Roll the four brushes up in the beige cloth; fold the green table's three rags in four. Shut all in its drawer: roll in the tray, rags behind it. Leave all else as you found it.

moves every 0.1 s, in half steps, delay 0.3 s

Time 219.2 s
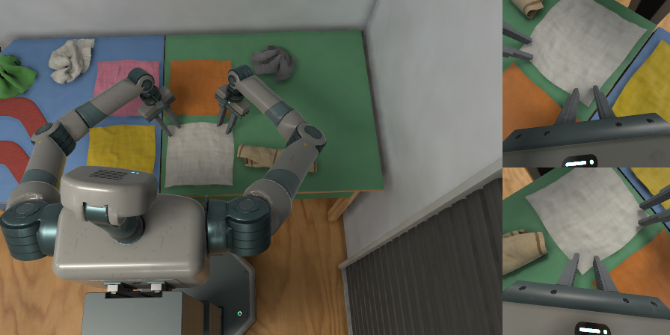C570 R472881425475593473427500568036e539802376 L425881422528593475432500426036e349805377

R500504498
hold
hold
R498504496500500500493 L502504498500500500493
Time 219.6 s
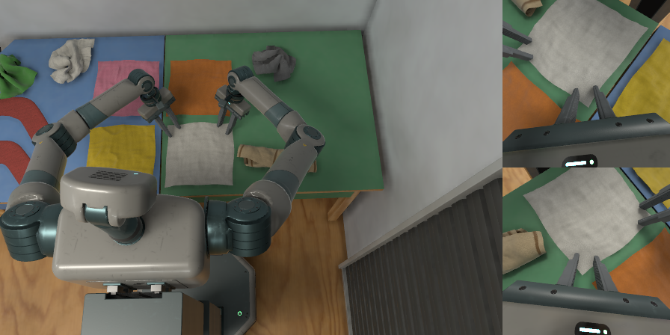C570 R472881425475593473427500568036e538803376 L425882422528593475432500426036e349805377

R495504494
R495504494500500500493 L504504496
R495504493 L503504494500500500493
R495504493500500500494 L505504493
R493504493 L505504493500500500493
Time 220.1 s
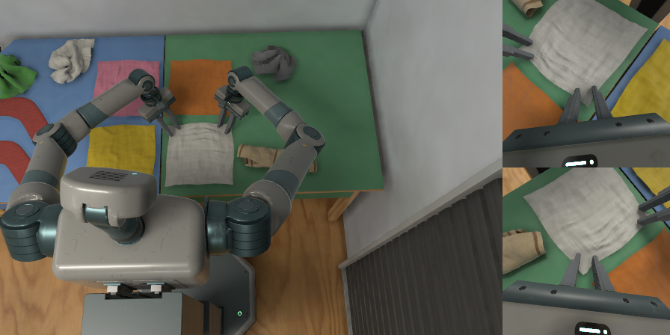C570 R471881425475593473427500568024e538803376 L425882422528593475432500426029e349805377

R493504493500500500495 L505504493
R493504491 L505504493500500500494
R493504491500500500496 L505504491
L505504491500500500497
